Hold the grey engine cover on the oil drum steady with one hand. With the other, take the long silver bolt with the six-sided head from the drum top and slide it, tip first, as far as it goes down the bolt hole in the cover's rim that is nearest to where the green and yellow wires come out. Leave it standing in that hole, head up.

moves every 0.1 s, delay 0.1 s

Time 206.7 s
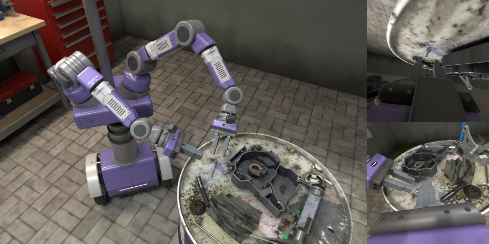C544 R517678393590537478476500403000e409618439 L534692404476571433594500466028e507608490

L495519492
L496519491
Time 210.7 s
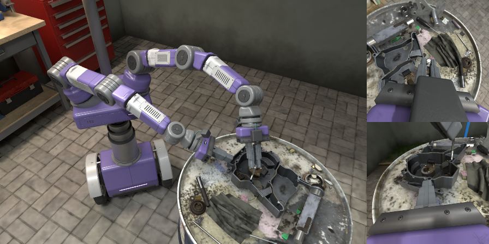C544 R546689398590536477476500403000e431646448 L559671376508574434401500488011e507626472

hold
hold
hold
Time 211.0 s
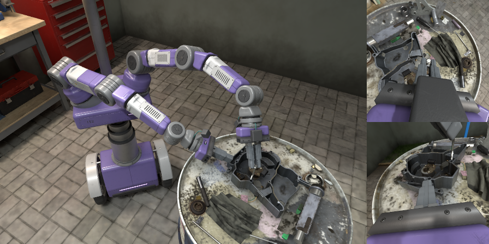C544 R546689398591536478476500403000e431646448 L559671376508574434401500487011e507626472

hold
L501501500
L501503499500500499500
L501504499500500498500
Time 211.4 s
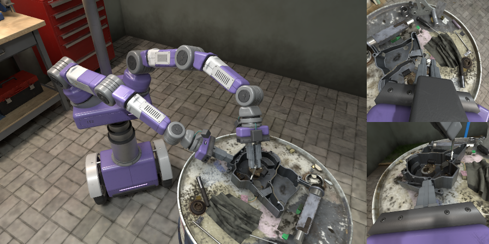C544 R546689398591536478476500403000e431646448 L560671376509574434401501487011e507626472

L501505499
L501506500
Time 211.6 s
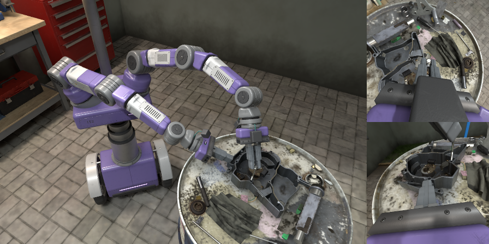C544 R546689398591536478476500403000e431646448 L560672375510574434401502487011e507626473

L501506500
L500506500
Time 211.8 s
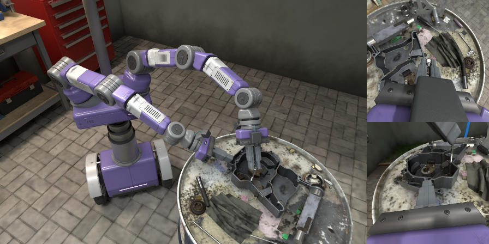C544 R546689398591536478476500403000e431646448 L560673375510574434401502487011e507626473

L500506500
L500506499
